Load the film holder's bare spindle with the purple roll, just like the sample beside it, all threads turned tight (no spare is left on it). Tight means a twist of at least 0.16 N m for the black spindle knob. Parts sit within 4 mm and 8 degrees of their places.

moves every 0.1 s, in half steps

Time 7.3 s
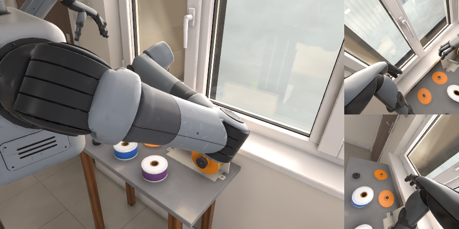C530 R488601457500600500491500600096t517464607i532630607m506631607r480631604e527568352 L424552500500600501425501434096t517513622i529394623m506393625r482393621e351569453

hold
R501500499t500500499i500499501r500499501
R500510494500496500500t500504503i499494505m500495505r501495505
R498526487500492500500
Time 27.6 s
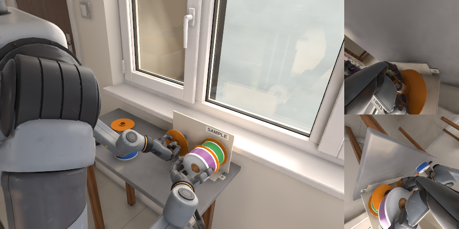C530 R525641406564500576433549556096t517488622i528598625m506601624r483595622e468599286 L510651458565500576442436550021t517480608i526429609m506456567r487458560e392590453

L489498486t500507501i501492500m500500503r500501503
L477500475497498500500t500505501m500500505r500501505
L464498465496496499500i500496500m500500506r500501505
L450498468489492497500m500500505r500501504
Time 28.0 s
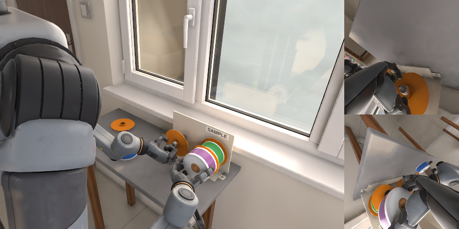C530 R526641406564500577433549556096t517488622i528598625m506601624r483595622e468599286 L506651455564501577441436550030t517486609i527422610m506456571r487459563e388591452

L442496476482484496500
L439496499472476495500
R499500501 L438494520465472493500
R489502509 L440494542462468493500e448476508
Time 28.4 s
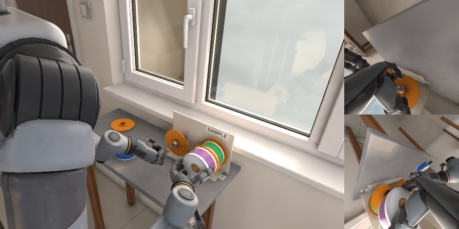C530 R525641406564500577433549556096t517488622i528598625m506601624r483595622e468599286 L491650453551517584431450552030t517486609i527422610m506456574r487460566e376589450

R476506521 L440494553460466492500
R456514539 L441494560459466490500
R437520553 L443494561458466492500
R419524566 L445494564458466492500
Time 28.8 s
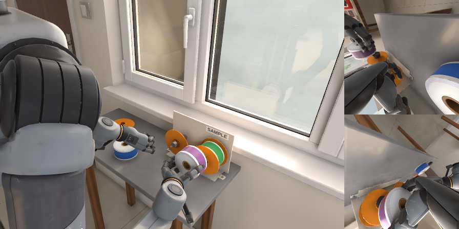C530 R517645414564500576433549556096t517488622i528598625m506601624r483595622e464602292 L477650466531542585416470545030t517486609i527422610m506456575r487460566e365582452

R410528574 L445494564459466493500
R414528579499500499500 L444496566459466493500
R427526577 L445494567458466492500e469452517
R447520568500498500500 L447494568458466492500e475448520
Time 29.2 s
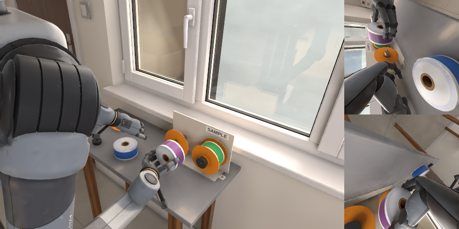C530 R499651431565500576434550556096t517488622i528598625m506601624r483595622e451605307 L465650480513567573405487529030t517486609i527422610m506456575r487460566e357573455

R467514557 L447494568459466493500
R485508538t500526503i498474501m500485500r499494501e502504535 L447496568459466493500
R497504520i498474501r499494501e513504515 L447496568459466493500
R501502507i498474501r499495501e511504506 L444496568459466493500
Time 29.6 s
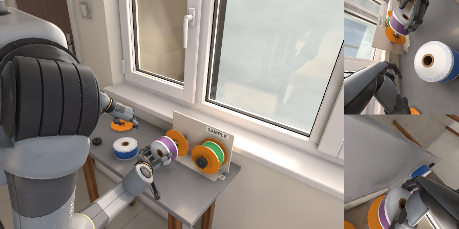C530 R495654440564500577434550556096t518488622i528598625m506601624r483595622e449606316 L453650495502587549400498506030t517486609i527422610m506456575r487460566e353561459

R500498503 L444496568458466492500
Ri498474501r499496500 L443496567458466492500
Ri498474501r499496500 L443496567459468493500
L452498557466472495500
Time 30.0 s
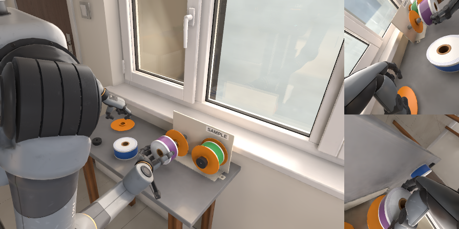C530 R494653440564500577433550556096t518488622i528598625m506601624r483595622e450606316 L440650508498598519402502481030t517486609i527422610m506456575r487460566e355548465

Ri499474502r499495501 L461498546473478496500
L466498534477482497500
L475496529483486497500
Rt498525503i498473501r499496500 L483498517490490499500
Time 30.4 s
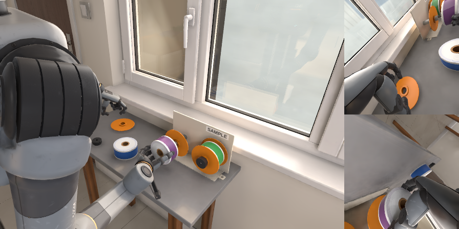C530 R495654440564500577433550556096t518488622i528598625m506601624r483595622e450606316 L434649516500600501406501467030t517486609i527422610m506456575r487460566e363537471

hold
hold
Ri499474501r499495501
hold
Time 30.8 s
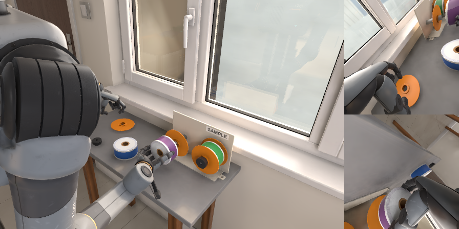C530 R495654440564500577433550556096t517488622i528598625m506601624r483595622e450606316 L433649517500600500406500465030t517486609i527422610m506456575r487460566e364536471

hold
R503500500i499474501r499496500
R506502503
R510504507e511502508
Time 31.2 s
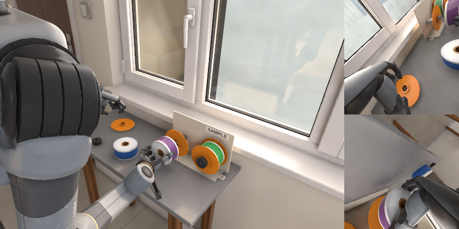C530 R495654441564500577433550556096t517488622i528598625m506601624r483595622e450606317 L433649517500600500406500465030t517486609i527422610m506456575r487460566e364536471

R514502511501500499500i499474502r499495501e516504510
R516502513i499474502r499495501e517504511
R514502514e518504513
R510500513i499473501r499496500e516502510
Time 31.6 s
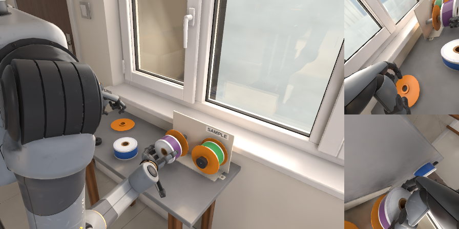C530 R499655444564499577434550556096t517488622i528598625m506601624r483595622e454607319 L433649517500600500406500465030t517486609i527422610m506456575r487460566e364536471

R507498507
R503498503
Ri499474501r499495501
Ri499474501r499495501
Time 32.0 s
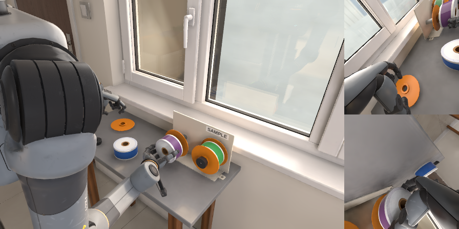C530 R499655445564500577434550556096t517488622i528598625m506601624r483595622e456607320 L433649517500600500406500465030t517486609i527422610m506456575r487460566e364536471

Ri499474501r499495501
Rt500534503i498478502m500486501r500498500
R501496501
R504496504
R506496506
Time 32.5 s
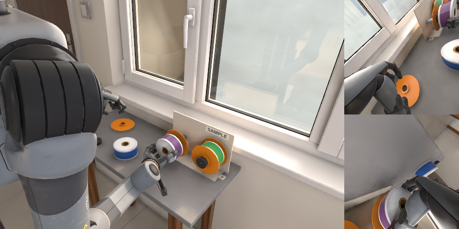C530 R500655445564500577434550556096t517489622i528599625m506602625r483597622e456607321 L433649517500600500406500465030t517486609i527422610m506456575r487460566e364536471

R504498504
R503498506
R503498506
R504498504
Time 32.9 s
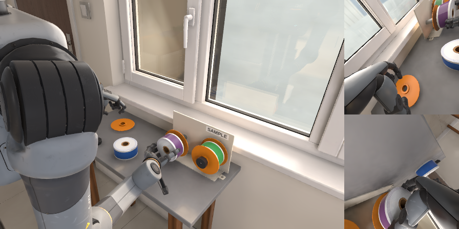C530 R501655446564499577434550556096t517489622i528599625m506603625r483597622e457607322 L433649517500600500406500465030t517486609i527422610m506456575r487460566e364536471

R504500504
R506500506
R506498508
R506498508
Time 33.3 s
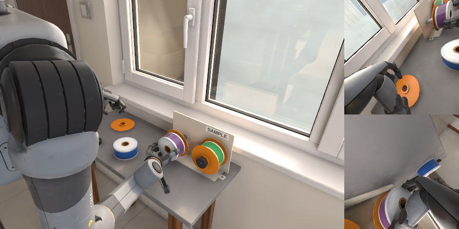C530 R502655448564499577434550556096t517489622i528599625m506603625r483597622e458607323 L433649517500600500406500465030t517486609i527422610m506456575r487460566e364536471

R506498508
R507498507
R506498508
R507498510
